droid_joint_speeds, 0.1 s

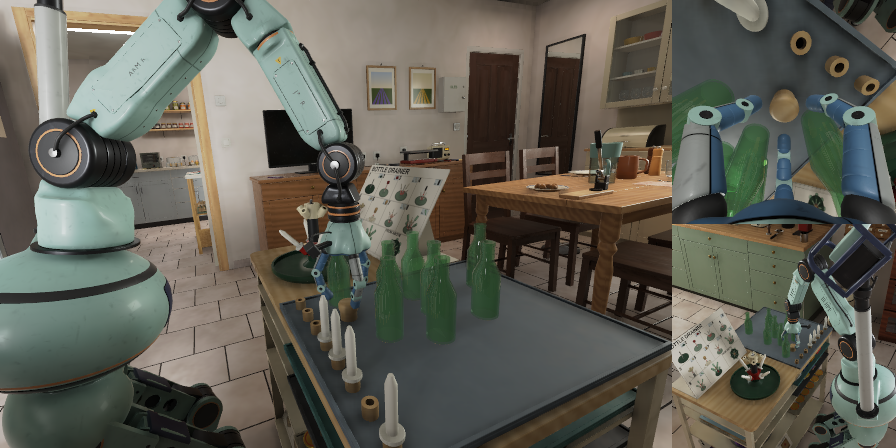R joints 41 35 111 14 28 -125, 315 -309 62, -1 1 -100, 32 95 1, 58, tips 0 -36 146, 32 18 147, -33 19 147. Torso joints 232. Base. Camera -53 -765 344, 59 77 -23, 78 -62 -6

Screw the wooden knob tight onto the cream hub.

[-0.02, 0.15, -0.04, 0.05, -0.11, -0.05, 0.62, 0.000, 0.013, -0.005, -0.017, -0.014, -0.001, 0.018, -0.012, -0.001, 0.000, 0.000, 0.000, 0.00]
